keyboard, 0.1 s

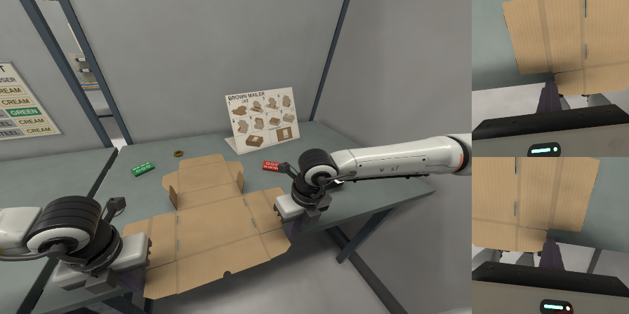R 164 464 245, 0 100 0, 96 0 30, 0. L -233 464 123, 0 100 0, 95 0 30, 0. Base. Camera 1276, 0 59 81, 100 0 0

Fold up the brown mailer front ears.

R> a1 r1 L> d1 r1 z2
